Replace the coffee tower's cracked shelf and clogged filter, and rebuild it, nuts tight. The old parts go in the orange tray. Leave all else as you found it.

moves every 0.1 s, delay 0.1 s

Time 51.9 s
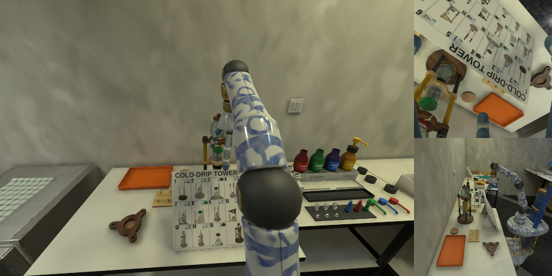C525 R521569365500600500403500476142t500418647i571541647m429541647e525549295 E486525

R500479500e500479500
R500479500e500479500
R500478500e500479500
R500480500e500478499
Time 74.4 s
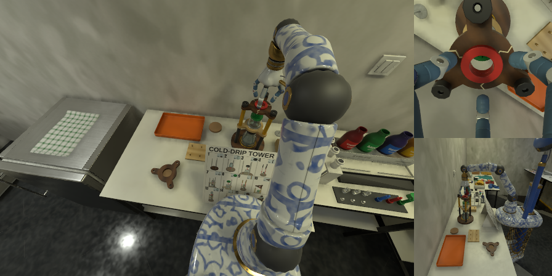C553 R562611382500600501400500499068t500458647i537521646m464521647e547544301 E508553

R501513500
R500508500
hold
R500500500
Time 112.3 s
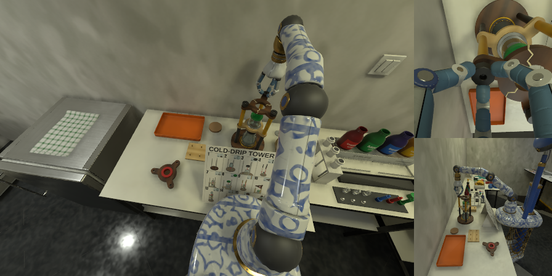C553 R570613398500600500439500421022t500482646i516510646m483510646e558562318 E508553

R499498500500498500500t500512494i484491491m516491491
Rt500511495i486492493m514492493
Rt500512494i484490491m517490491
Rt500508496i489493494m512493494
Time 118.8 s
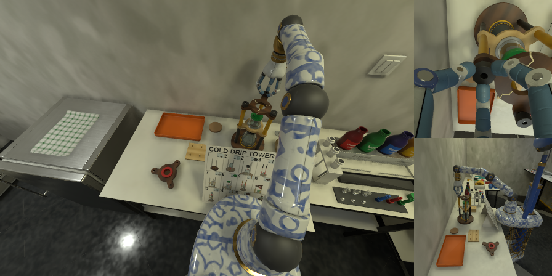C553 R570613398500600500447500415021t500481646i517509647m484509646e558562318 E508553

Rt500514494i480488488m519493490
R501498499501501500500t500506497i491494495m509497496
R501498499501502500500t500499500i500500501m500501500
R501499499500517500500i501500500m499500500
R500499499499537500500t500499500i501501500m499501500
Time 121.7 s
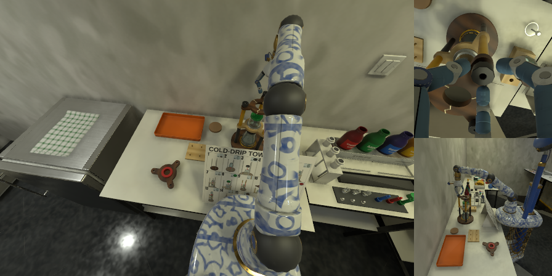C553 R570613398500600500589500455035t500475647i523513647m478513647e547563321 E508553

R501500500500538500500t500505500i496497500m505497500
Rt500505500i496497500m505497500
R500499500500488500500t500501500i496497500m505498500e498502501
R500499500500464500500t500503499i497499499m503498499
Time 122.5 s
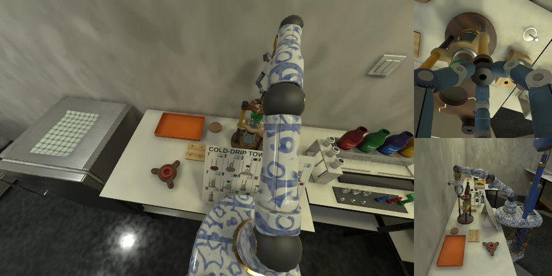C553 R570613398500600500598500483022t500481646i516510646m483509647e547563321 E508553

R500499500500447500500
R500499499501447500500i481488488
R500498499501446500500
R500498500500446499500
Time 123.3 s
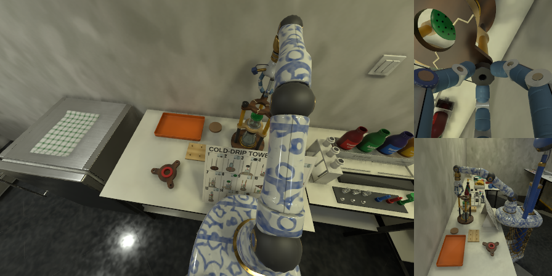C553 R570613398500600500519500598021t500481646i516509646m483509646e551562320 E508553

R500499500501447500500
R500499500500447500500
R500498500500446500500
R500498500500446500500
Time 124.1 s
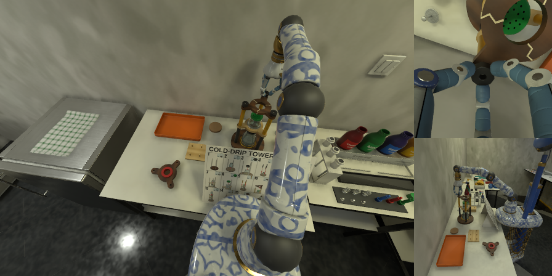C553 R570613398500600500402500521021t500481646i516509646m484509646e555562319 E508553

R500498500500446500500
R500498500500446500500
R500498500501446500500
R500500500501447500500i480490488
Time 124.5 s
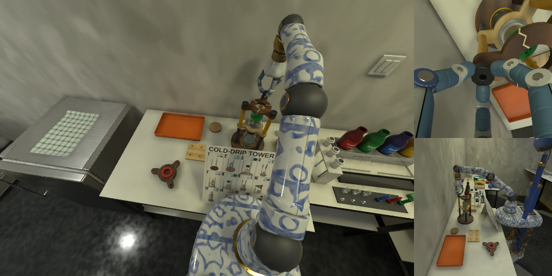C553 R570612398500600500416500446021t500481646i517509646m484509646e558562319 E508553

R500499500500462500500
R500498500500483499500
hold
hold
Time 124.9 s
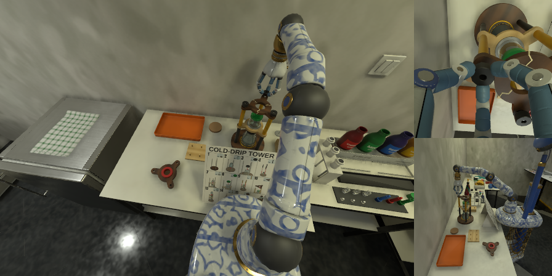C553 R570612398500600500448500415021t500481646i516509646m483509646e559563318 E508553

hold
hold
hold
R500494499
R499489499500501500500
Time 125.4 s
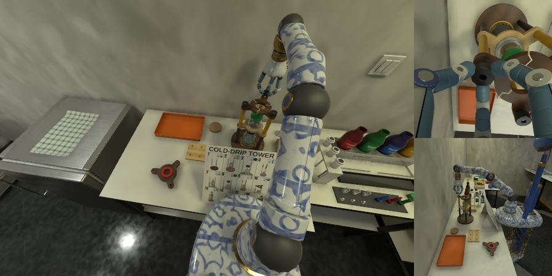C553 R570612398500600500447500415021t500481646i516509646m483509646e559562318 E508553

R496485497500503500500
R492484493500506500500
R483484484500511500500
R473486476500515500500e484467472
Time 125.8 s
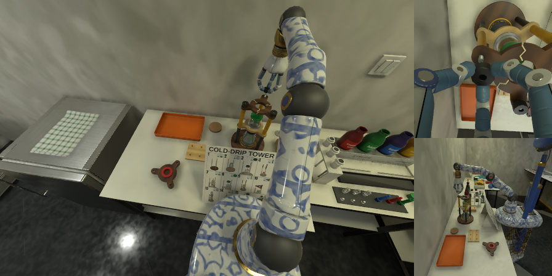C553 R569607397500600500445500417021t500481646i516509646m483509646e558561318 E508553

R463489471500518501500e480465467
R458493471499519501500e480469467
R455496472499520500500e480474470
R453499474499520500500
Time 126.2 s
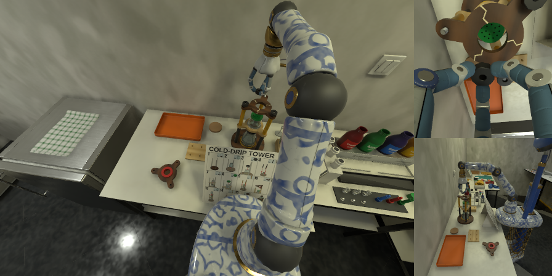C553 R557602388500600501427500431021t500481646i516509646m483509646e550547305 E508553

R452502476500521500500
R451505478500521501500
R451508480499520501500
R451510483499520501500
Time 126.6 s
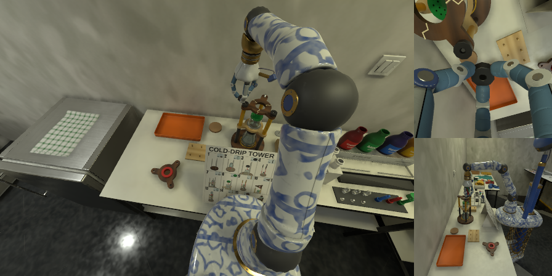C553 R534603376500600501409501459021t500481646i516509646m483509646e542540294 E508553

R450512486500521500500
R450515488500521500500
R451518490499520501500
R452521492499520501500
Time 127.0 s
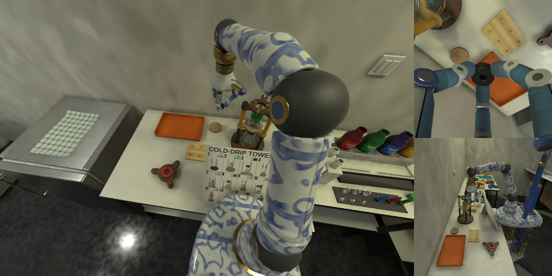C553 R516607370501600501401501484021t500481646i516509646m483509646e536539291 E508553

R453523494500521501500
R454525496500521500500
R456528499500520500500
R457532500500520501500
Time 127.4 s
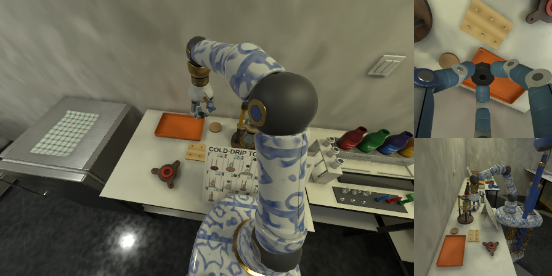C553 R493618367501600500402501518021t500481646i516509646m483509646e528541294 E508553

R460534501501521501500
R462536502501521501500
R464540504500520501500i481490489m521487486
R467542505500520501500
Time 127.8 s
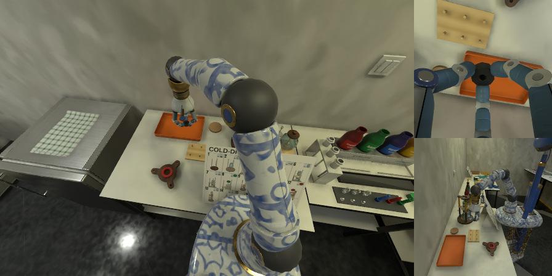C553 R476632367501600500411500546021t500481646i516509646m483509646e518548301 E508553

R472544505500521501500
R475546505501521501500
R478548506501520500500
R482549506500520500500
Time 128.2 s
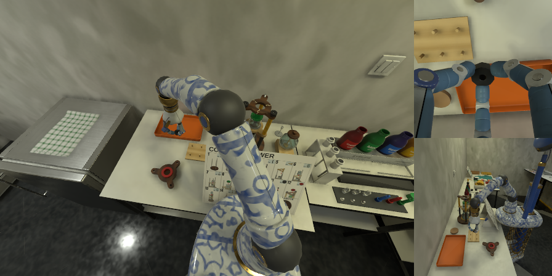C553 R464649369500600499427501568021t500481646i516509646m483509646e508559307 E508553

R485550505500521501500
R489551504501521501500
R493548503501519501500
R497541502501516500500
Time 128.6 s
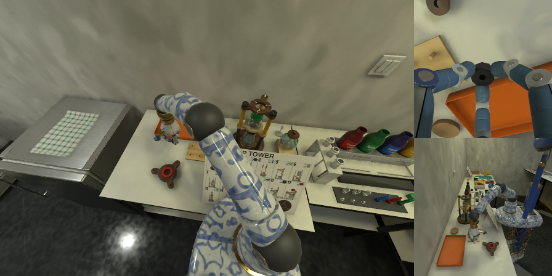C553 R457670371500600499450501587021t500481646i516509646m483509646e499572312 E508553

R499529501500511500500
R500518501500507501500
R501508501
R501502500501501500500
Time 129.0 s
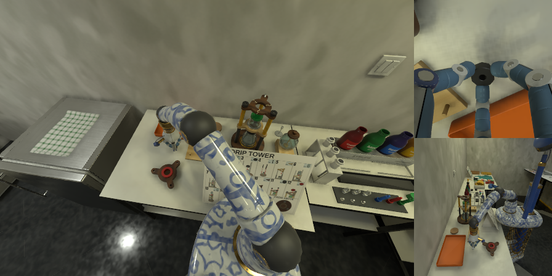C553 R455686371500600499470501595021t500481646i516509646m483509646e495580315 E508553

hold
hold
R500500500
R500501500
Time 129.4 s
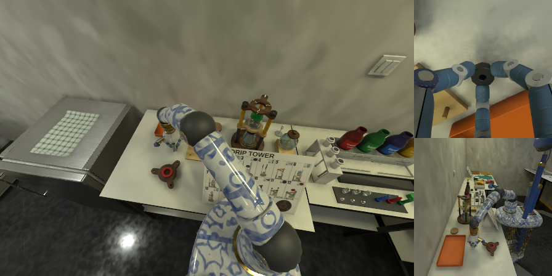C553 R455687371500600500471500596021t500481646i516509646m483509646e495580315 E508553

R500502500
R500504500
R500505500
R500505500
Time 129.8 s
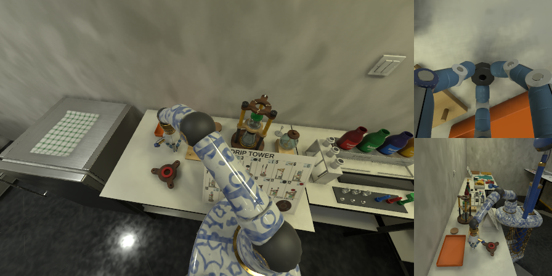C553 R455688371500600500470500596021t500481646i516509646m483509646e495581315 E508553

R500503500
R500503500
R500502500
R500501500
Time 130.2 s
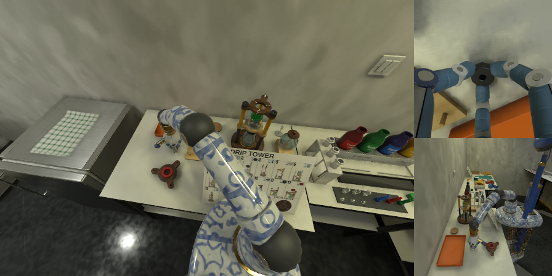C553 R455690371500600500470500596021t500481646i516509646m483509646e495582315 E508553

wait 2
R500500500t500509496i490494495m511493494
R500499500500499500500t500499500i499500500m501500500
Ri501500500m499500500
R500499500t500498500i501501500m499501500
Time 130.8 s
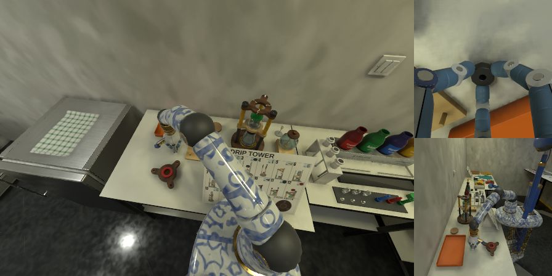C553 R455690371500600500470500595024t500480646i517510646m482510647e495582315 E508553

Rt500498500i502501500m499501500
Rt500498500m498501500
Rt500495500i505503500m496503500
hold
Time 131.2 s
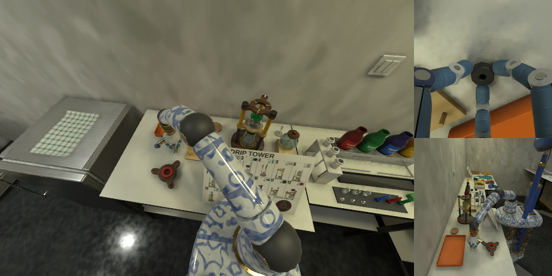C553 R455689371500600500470500595029t500478647i519511646m480511647e495582315 E508553

hold
R500494500
R500488500500501500500t500499500e499493495
R501479500500506500500
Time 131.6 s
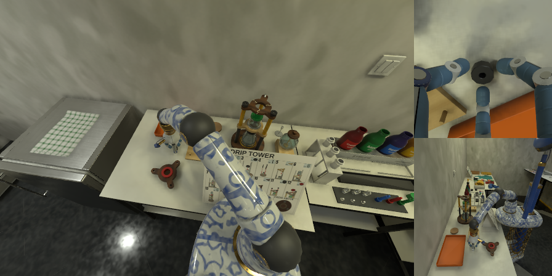C553 R455688371500600500470500595037t500474647i523513646m477513647e495581315 E508553

R502472499499513500500
R508461500499522500500
R513455501500529500500
R518452502500533500500
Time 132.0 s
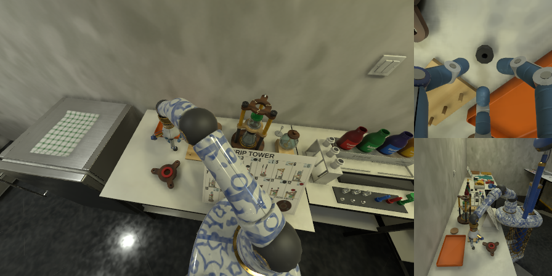C553 R456677371500600500488500599038t500473647i523513646m477513647e496574311 E508553

R522453502499534500500
R527455502499535500500
R530456503499535499500
R532458503499534499500
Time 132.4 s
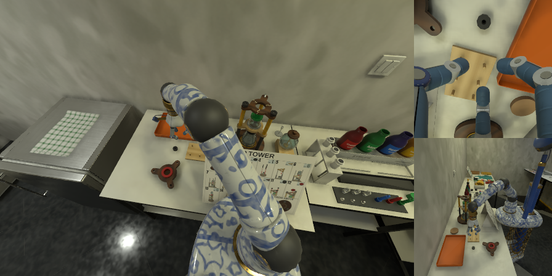C553 R467655373499600500543500590038t500473647i523513646m477513647e501562305 E508553

R533460504500534499500
R536461504500534500500
R537462504499534500500
R538464504499534499500
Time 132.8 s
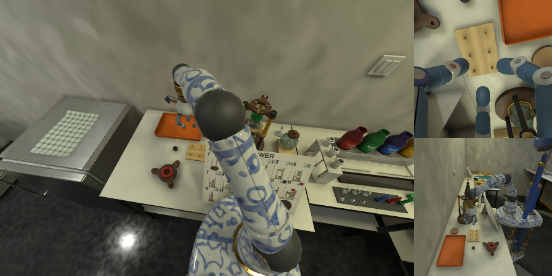C553 R481638374499600501581500559038t500473647i523513646m477513647e507553300 E508553

R540465504499535499500
R541466504500535499500
R542467505500534500500
R542469505499534500500
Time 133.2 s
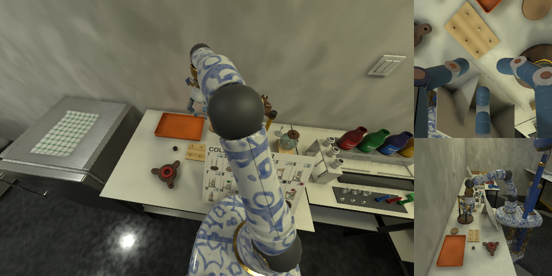C553 R498623376500600501599500512038t500473647i523513646m477513647e513548297 E508553

R543471505499534500500
R545473505499534499500
R546474505500534499500e508500503
R547477505500534499500
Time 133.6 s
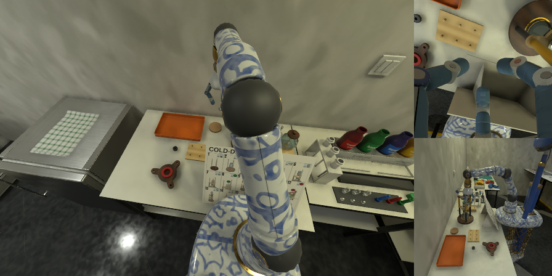C553 R514612378499600500595501468038t500473647i523513646m477513647e519545296 E508553

R547480506499533500500
R545487506499531500500
R540495505500527500500
R530504503500522499500
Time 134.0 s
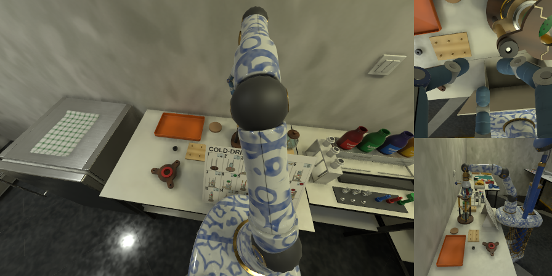C553 R536603380499600500565501424038t500473647i523513646m477513647e523546299 E508553

R522510502500517499500
R512513502500513500500
R505512500500509500500
R501508500500505499500
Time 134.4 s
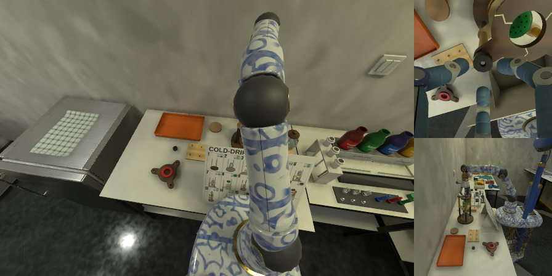C553 R544607381499600500545501411038t500473647i523513646m477513647e525547302 E508553

hold
R500500500500500500500
hold
R500500500500501500500
